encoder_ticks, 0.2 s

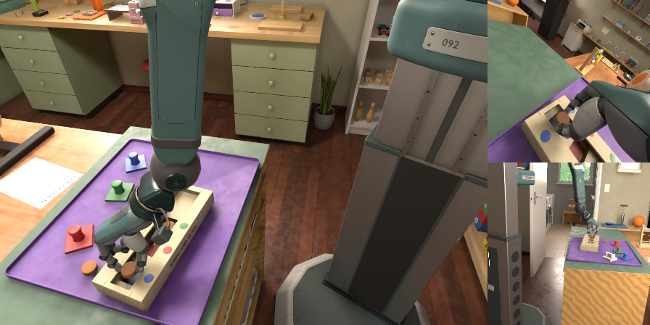R joints 43 79 91 -28 15, 487 -365 62, 13 9 -99, 58 -82 0, 14, tips 15 26 124, 15 64 126, 7 44 65. Torso joints 877. Base. Camera 597 4 568, -60 -48 -64, -61 80 -2
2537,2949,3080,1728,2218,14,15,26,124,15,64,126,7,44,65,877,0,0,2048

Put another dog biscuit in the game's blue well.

2537,2948,3081,1728,2217,0,15,29,123,15,61,125,7,44,65,877,0,0,2048
